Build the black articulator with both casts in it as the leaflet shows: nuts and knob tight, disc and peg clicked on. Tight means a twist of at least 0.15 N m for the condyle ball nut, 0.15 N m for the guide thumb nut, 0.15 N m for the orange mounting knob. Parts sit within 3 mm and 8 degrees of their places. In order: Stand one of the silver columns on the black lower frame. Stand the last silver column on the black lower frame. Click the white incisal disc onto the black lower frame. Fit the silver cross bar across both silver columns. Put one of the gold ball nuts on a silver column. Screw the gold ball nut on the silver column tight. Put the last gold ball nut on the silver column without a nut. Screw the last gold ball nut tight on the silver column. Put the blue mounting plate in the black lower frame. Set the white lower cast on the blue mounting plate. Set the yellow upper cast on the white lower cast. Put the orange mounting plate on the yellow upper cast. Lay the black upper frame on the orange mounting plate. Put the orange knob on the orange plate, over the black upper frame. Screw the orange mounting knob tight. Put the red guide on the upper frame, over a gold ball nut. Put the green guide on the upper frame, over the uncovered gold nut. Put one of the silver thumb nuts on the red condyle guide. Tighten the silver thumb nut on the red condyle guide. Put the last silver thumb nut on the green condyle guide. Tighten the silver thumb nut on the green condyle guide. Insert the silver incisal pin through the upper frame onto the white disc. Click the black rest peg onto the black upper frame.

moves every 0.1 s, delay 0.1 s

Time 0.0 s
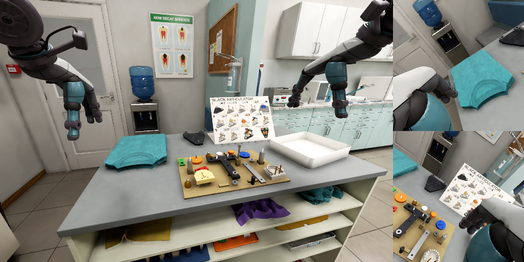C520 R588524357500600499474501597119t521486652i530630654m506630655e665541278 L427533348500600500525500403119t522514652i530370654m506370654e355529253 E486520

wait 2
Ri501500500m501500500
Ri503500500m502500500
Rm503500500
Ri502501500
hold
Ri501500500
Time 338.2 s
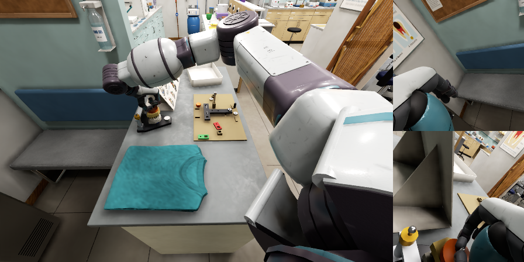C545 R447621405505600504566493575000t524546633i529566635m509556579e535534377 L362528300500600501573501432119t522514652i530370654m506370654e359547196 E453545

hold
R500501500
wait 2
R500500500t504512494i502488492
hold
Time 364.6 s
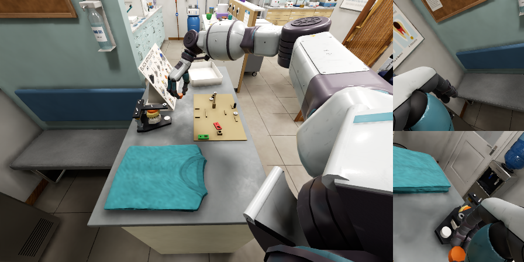C545 R479611425500600500422500437022t522536653i534579654m509579654e580536374 L362528300500600501573501432119t522514652i530370654m506370654e359547196 E453545

R474491485500479499500
R474492485500479499500
R474492485500480499500e464494504
R474492485500480500500e463494504
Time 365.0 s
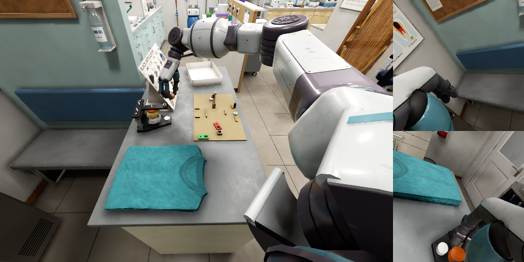C545 R469607419500600500444500417022t522536653i534579654m509579654e566535376 L362529300500600501573501432119t522514652i530370654m506370654e359547196 E453545

R473492485500480500500e463494502
R473494484500480499500
R473494485500480499500
R473496485500479499500
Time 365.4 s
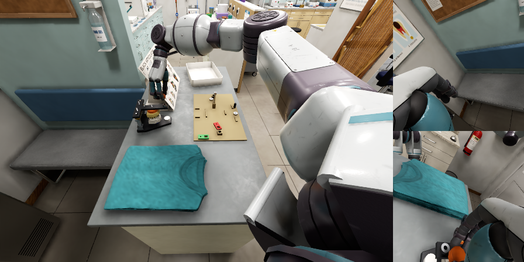C545 R459604413499600500469500405022t522536653i534579654m509579654e552533377 L362528300500600501573501432119t522514652i530370654m506370654e359547196 E453545

R474498485500480500500
R477502486500484500500e469498497
R484508490500491499500
R491510495500496499500
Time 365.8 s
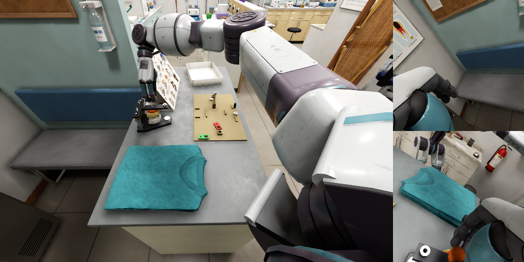C545 R448604407499600500495500400022t522536653i534579654m509579654e538533377 L362529300500600501573500432119t522514652i530370654m506370654e359547196 E453545

hold
R500502500t502511497
hold
hold
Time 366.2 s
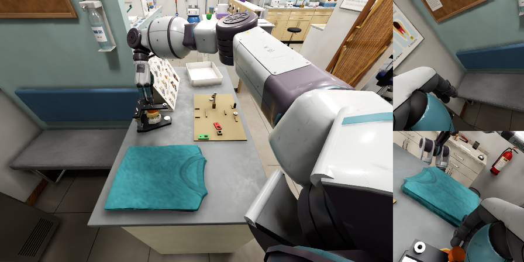C546 R446606405500600500499500400022t522536653i534579654m509579654e534534376 L362529300500600501573501432119t522514652i530370654m506370654e359547196 E453545

hold
R499502500
R499505501
R499506501
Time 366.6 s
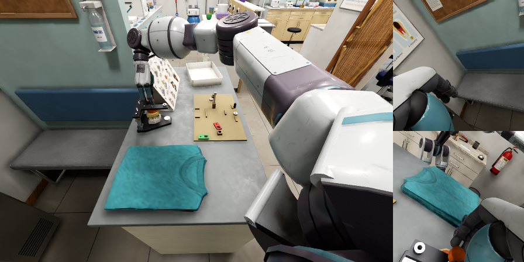C545 R446606405500600500499500400022t522536653i534579654m509579654e534534377 L362529300500600501573501432119t522514652i530370654m506370654e359547196 E453545

R499504500
R499502500
R500502500
R500503500
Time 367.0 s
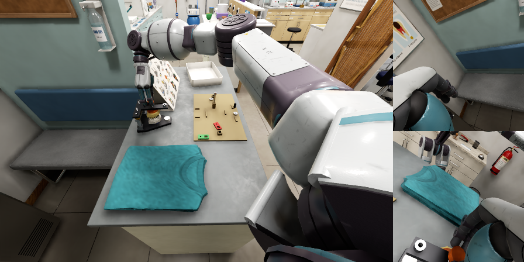C546 R445608405500600500499500400022t522536653i534579654m509579654e533535376 L362529300500600501573501432119t522514652i530370654m506370654e359547196 E453545

R500505500
R500505500
R500505500
hold
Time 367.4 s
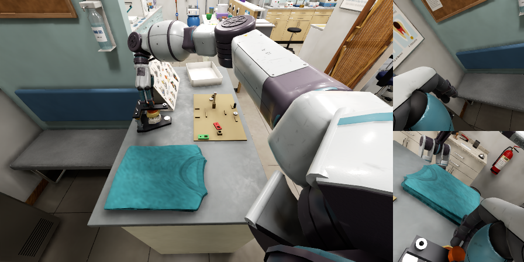C545 R445610406500600500499500400022t522536653i534579654m509579654e533536376 L362529300500600501573501432119t522514652i530370654m506370654e359547196 E453545

hold
R500501500500511500500
R500501500500524500500t502516496i499491498m499493497e527497502
R502501501500539501500t502518495m499492497
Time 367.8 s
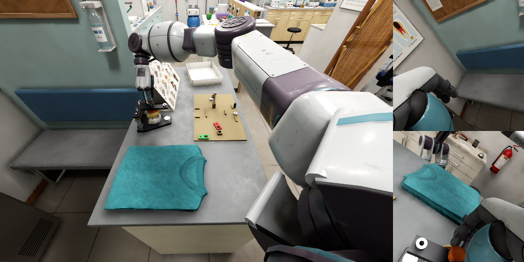C545 R445610406500600500494500400022t522536653i534579654m509579654e535537377 L362529300500600501573501432119t522514652i530370654m506370654e359547196 E453545

R502501501500549501500e558494502
R502501501500555501500t502518495i498491497
R501501501500555501500e563490496
R501501501500551502500
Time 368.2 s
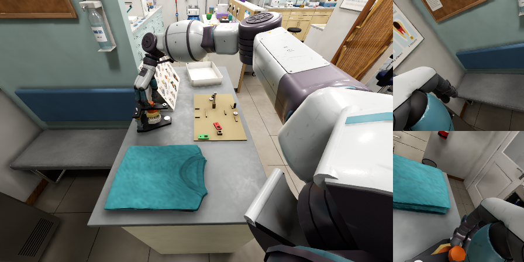C545 R445610406502600500437501422021t522537653i534578654m508578654e554534378 L362528300500600501573501432119t522514652i530370654m506370654e359547196 E453545

R501501500501545502500e545486493
R501501500501540502500
R500501500501535502500e525481493
R500501500500531502500
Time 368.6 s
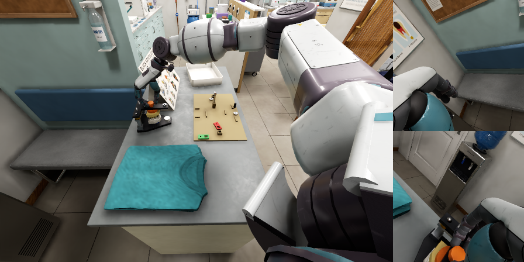C545 R446610406501600500403501476021t522536653i534578654m508578654e571529375 L362528300500600501573501432119t522514652i530370654m506370654e359547196 E453545

R500501500500529502500e510477495
R500501500500528501500
R500501500501527500500e501480496
R500501500501526500500e502492498
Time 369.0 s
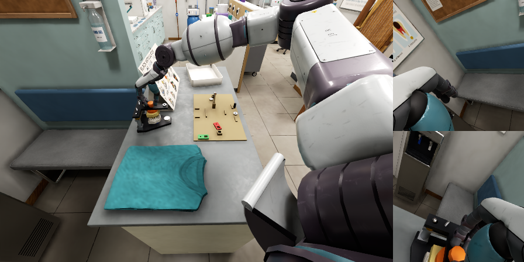C545 R446611406500600499402500519021t522537653i534578654m508578654e575520373 L362529300500600501573501432119t522514652i530370654m506370654e359547196 E453545

R500501500501525500500e503503500
R500501500500526500500e503512502
R500501500500531500500e501522504 Le500500500
R500501501501536500500e496528505
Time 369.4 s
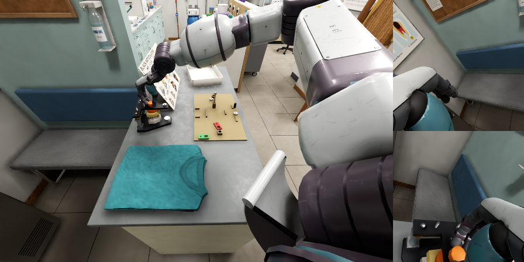C545 R446610405500600499415500552021t522537653i534578654m508578654e577519373 L362528300500600501573501432119t522514652i530370654m506370654e359547196 E453545

R500501501501540500500e488531507
R500501501501545500500
R500501501501550499500
R499501501500554499500
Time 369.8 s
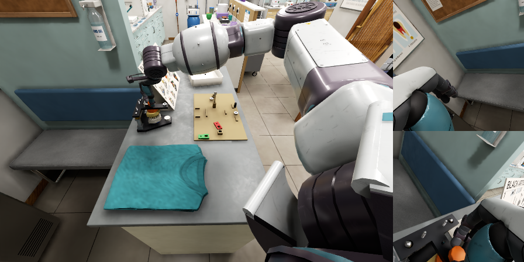C545 R446609405499600499454500589021t523536653i534578654m508578654e573529375 L363527300500600501573501432119t522514652i530370654m506370654e359546197 E453545

R499501500500554499500t501518495e443498505
R500501499500545498500
R499501499501533497500e459493500
R501502500500519498500
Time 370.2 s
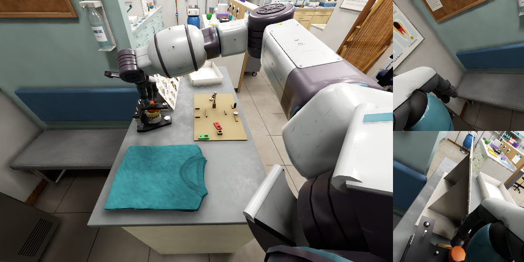C545 R446610405498600500522501597021t522536653i534578654m508578654e554529377 L362528300500600501573501432119t522514652i530370654m506370654e359546196 E453545

hold
hold
R501501500
hold
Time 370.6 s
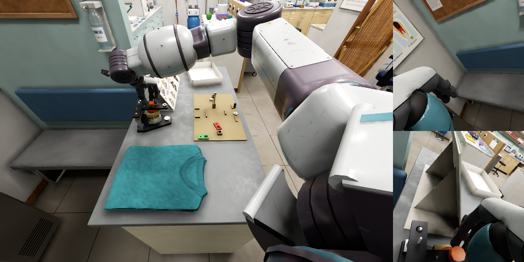C545 R446611405499600500538500592021t522536653i534578654m508578654e548529377 L362529300500600501573500432119t522514652i530370654m506370654e359547196 E453545

R500501500500500499500
Rt501509498i499495499m500496499
Rt501500500i500499500m500499500
R501500500t500499500i500501500m500501500
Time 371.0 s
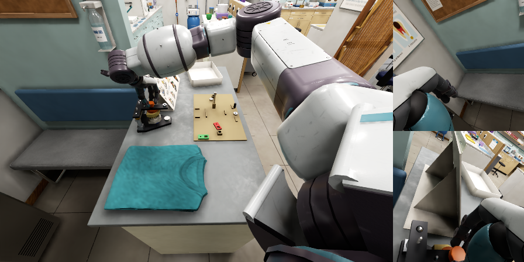C545 R446611405500600500538500592023t522535653i534579654m508578654e548529377 L362529300500600501573501432119t522514652i530370654m506370654e359547196 E453545

R500499500
R500498499499500499500t499500500i500501500m500501500
R499497499t500499500i500501500m500501500
R500497499500496499500t500496500i500505500m500506500e502496500
R500498499500489500500t500494500i500508500m500509500e511496500
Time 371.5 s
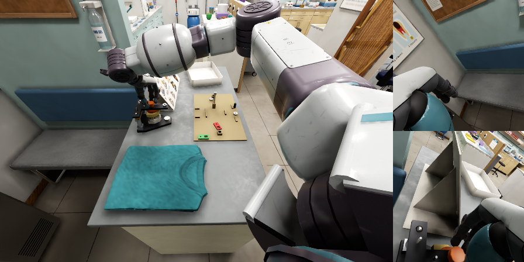C546 R446610405501600500538500592027t522534653i534581655m508580654e547528377 L362529300500600501573501432119t522514652i530370654m506370654e359547196 E453545

R501499499500479500500i500506500
R501498501500469500500m501503500e533499499
R502500500499459500500
R502501500499451501500e552503495
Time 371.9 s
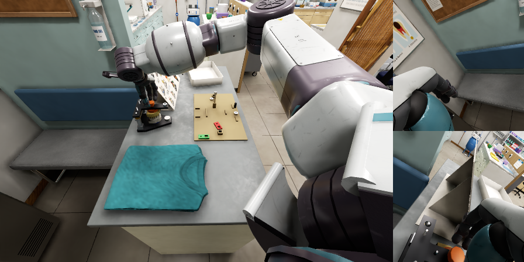C545 R446609405502600500505500600039t522528653i534588655m509588654e555526377 L362528300500600501573501432119t522514652i530370654m506370654e359546196 E453545

R502500501499448501500
R501499501500451502500e542501493
R502502500499455501500
R500500500499460501500e525502495
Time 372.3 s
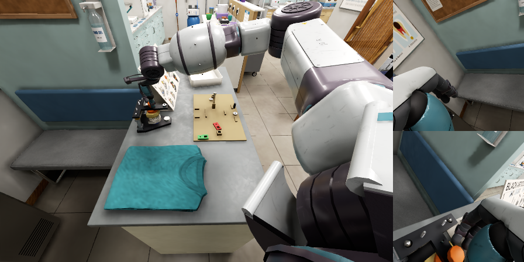C545 R446610405503600500441501581039t522528653i534588655m509588654e572528375 L362529300500600501573500432119t522514652i530370654m506370654e359547196 E453545

R500498502498465502500
R501500501498468501500
R501501501499469501500
R500500501499469501500e501504500
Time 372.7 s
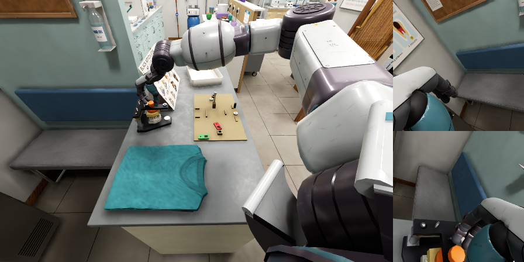C545 R447609405502600500410502543039t522528653i534588655m509588654e580529373 L362528300500600501573501432119t522514652i530370654m506370654e359547196 E453545

R500499502499469501500e496510502
R499499502499469501500e495522503
R500502501498468500500e489531505
R500501501498465500500
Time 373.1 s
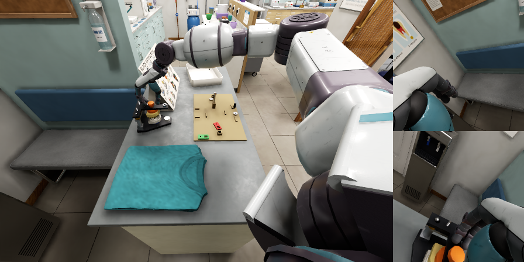C545 R447609405501600501400501501039t522528653i534588655m509588654e579534374 L362529300500600501573500432119t522514652i530370654m506370654e359547196 E453545

R499500501498462500500
R499500501499460500500
R498500500499455499500e457509506
R499501500499450499500
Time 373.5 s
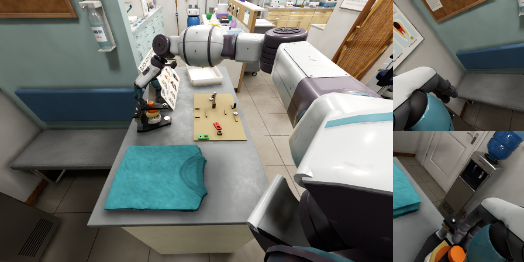C545 R446609406500600501413501450039t522528653i534588655m509588654e570542376 L362528300500600501573501432119t522514652i530370654m506370654e359547196 E453545

R498500500499445499500e434505505
R498501500499443498500
R497500500499450498500e437499498
R498500499499462497500
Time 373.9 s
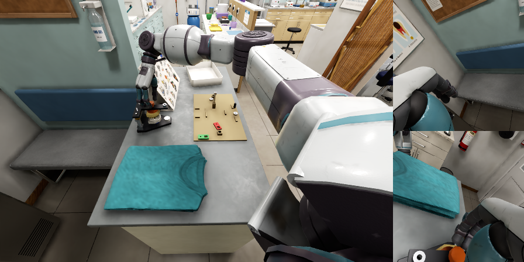C546 R446609406499600500472500404040t522528653i534588655m509588654e548545378 L362529300500600501573501432119t522514652i530370654m506370654e359547196 E453545

R499499499500478498500
R500499499500490498500
hold
hold
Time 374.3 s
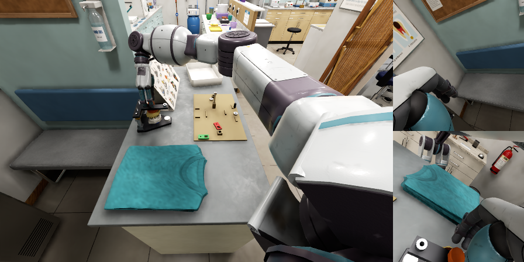C545 R446609406500600500499500400040t522528653i534588655m509588654e535544377 L362528300500600501573501432119t522514652i530370654m506370654e359547196 E453545

hold
hold
R499502501
R499504501501500501500t500502500i500498500m500498500
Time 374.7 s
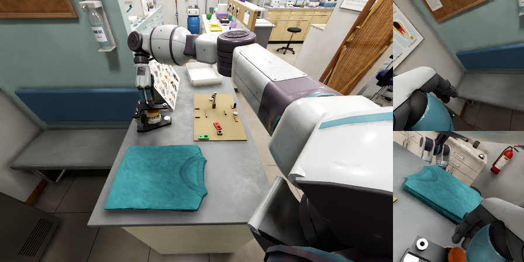C545 R446609406501600500499500400040t522528653i534588655m509588654e535544377 L362529300500600501573501432119t522514652i530370654m506370654e359547196 E453545

Rt500506500i500495500m500495500
Rm500495500
R500500500t500505500i500495500m500495500
Rt500504500i500495500m500495500
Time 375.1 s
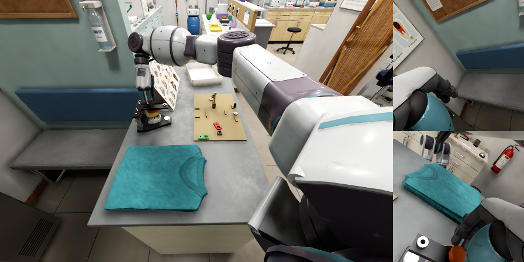C545 R446610406500600500499500400030t522533653i534583655m509583654e535545377 L362528300500600501573501432119t522514652i530370654m506370654e359547196 E453545

Ri500495500m500495500
Rt499504500i500495500m500501500
Rt500505498i499498499m500497498
Rt501512496i499495498m499494497
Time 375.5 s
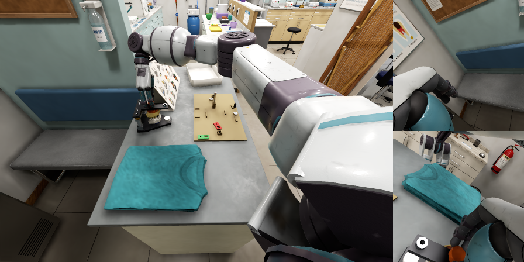C545 R446610406500600500499500400025t522536654i534579655m509582655e535545377 L362528300500600501573501432119t522514652i530370654m506370654e359547196 E453545

Rm499493498
R500500500500502500500
R500500500500511500500i499494498
R501500500500523500500e523499503
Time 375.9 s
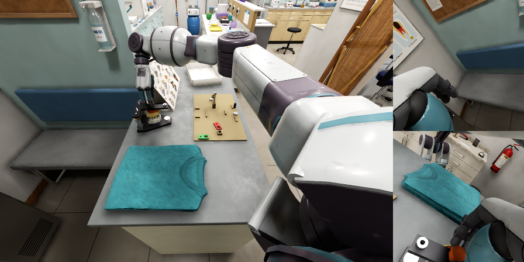C545 R446610406500600500497500400022t522537652i534579654m509580654e535545377 L362529300500600501573501432119t522514652i530370654m506370654e359547196 E453545

R502500501500538500500t501512497m500494498
R502500501500549501500t501514497i499493499m500493498e558498502
R502500500500555502500t501516496i498492498m500492497
R502500500500555502500e565493496
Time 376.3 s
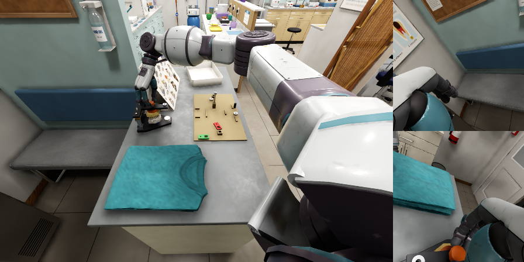C545 R446610406502600501445501417022t522538653i534579654m509580654e549544378 L362528300500600501573500432119t522514652i530370654m506370654e359547196 E453545

R501500500500551502500
R501500499500547502500
R501501499501542502500e538489493
R500500499501537502500
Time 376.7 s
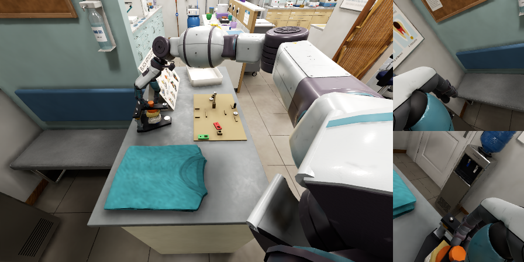C545 R446610406502600500404502472022t521538653i534579654m509580654e571542376 L362528300500600501573500432119t522514652i530370654m506370654e359547196 E453545

R500500499501534502500
R500500499500533502500
R500500500501532501500
R500501500501531501500
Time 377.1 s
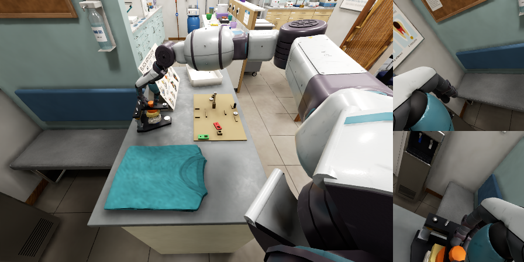C545 R446611405501600499402501519022t521538653i534579654m509580654e580537374 L362528300500600501573500432119t522514652i530370654m506370654e359547196 E453545

R500501499501531500500
R500500499500533500500
R499500500501536500500
R499500500501538501500e483498504
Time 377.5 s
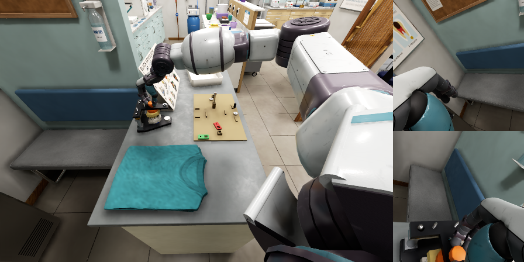C545 R446611405501600499420501560022t521538653i534579654m509580654e581536374 L362528300500600501573500432119t522514652i530370654m506370654e359547196 E453545

R499501500501542500500
R499501500500547500500e463495507
R498501500500552499500
R498501500501554499500e444497507
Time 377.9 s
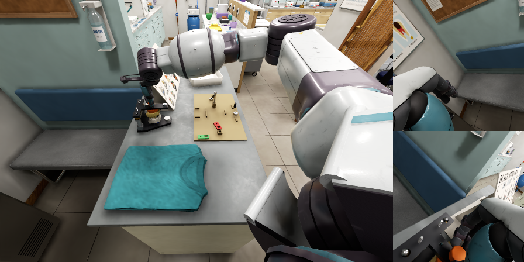C545 R446610405499600499469501595022t521538653i534579654m509580654e572535376 L362528300500600501573501432119t522514652i530370654m506370654e359547197 E453545

R498501499501551498500
R499501500501541498500e453498502
R499501500500528498500
hold
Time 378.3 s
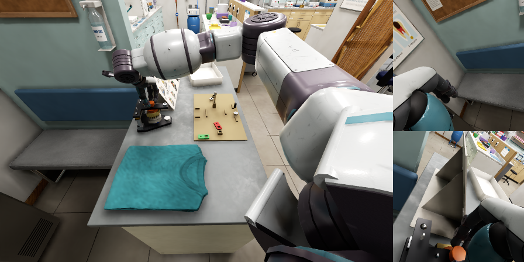C545 R446611405499600500532500595022t521538653i533579654m509580654e553535378 L362528300500600501573501432119t522514652i530370654m506370654e359547197 E453545

R501502499500504498500
hold
hold
R500500500t502513497i499493498m500493498
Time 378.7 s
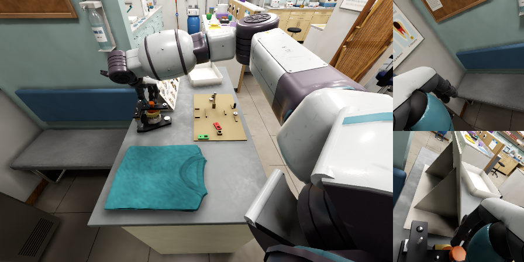C545 R445611405500600501539499592022t521538653i533579654m509580654e548535378 L362529300500600501573501432119t522514652i530370654m506370654e359547196 E453545

R500500500499500500500t501505499i500497499m500497499
R500499500t500499500i500501500m500501500
R500498500
R500497500i500501500m500501500
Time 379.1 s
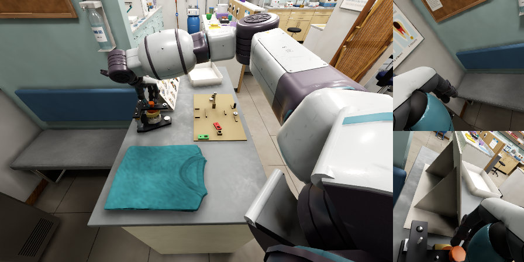C545 R445611405500600500539500592024t521536653i534580654m509581655e548535378 L362529300500600501573501432119t522514652i530370654m506370654e359547196 E453545

R500496500500499500500t500499500i500501500m500501500
R500497500500492500500t500498500i500503500m500503500
R500499500500484500500t500493500i500506500m500506500
R501500500500473500500e527497499
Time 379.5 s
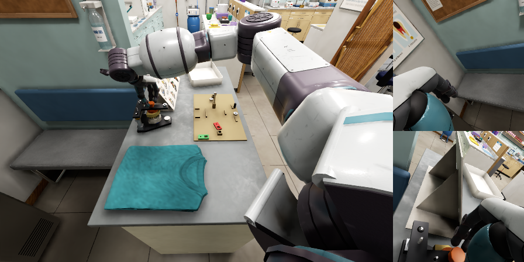C545 R445610405500600500532500595029t521534653i534583655m509584655e550534378 L362529300500600501573501432119t522514652i530370654m506370654e359547196 E453545

R502500501500465500500i500504500
R502499500499455500500
R503500500499448501500e552505494
R502499501500449502500t501500500e550501492
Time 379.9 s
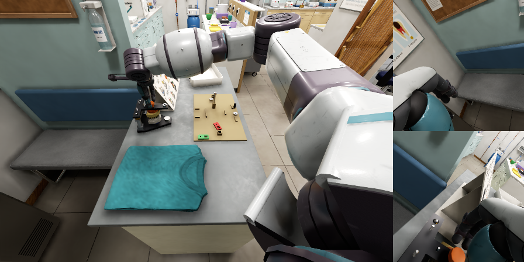C545 R445610405502600499480501598039t521529653i534588655m509588655e562534377 L362529300500600501573501432119t522514652i530370654m506370654e359547196 E453545

R502500501500454502500e540497492
R501499501499458502500
R501502500498462501500
R500500501499465501500
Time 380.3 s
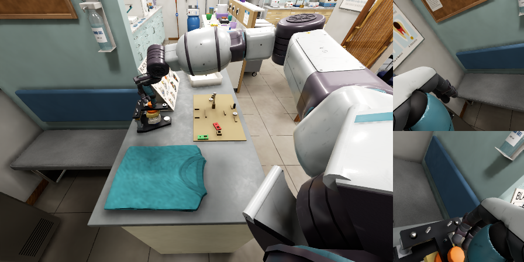C545 R446611405502600500425501566039t521528653i534588655m509588655e577534375 L362529301500600501573501432119t522514652i530370654m506370654e359547196 E453545

R500499501499467501500
R501500502499468501500e502503500
R501499502499469501500
R500499502499468501500
